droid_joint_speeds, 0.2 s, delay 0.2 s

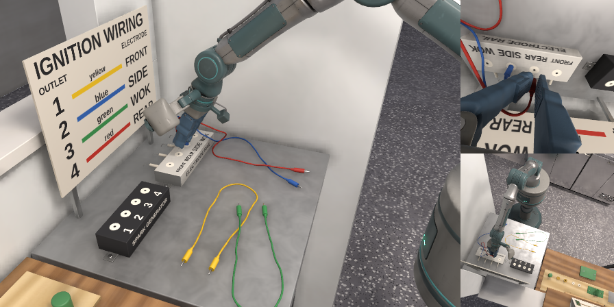R joints -7 53 77 4 25 1, 788 103 944, 40 8 -91, -7 100 6, 10. Torso joints 253. Camera 221 803 1499, 42 -72 -55, -86 -52 1

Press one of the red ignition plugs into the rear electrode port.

[0.00, 0.01, 0.05, 0.01, -0.11, -0.06, 1.00, 0.000]
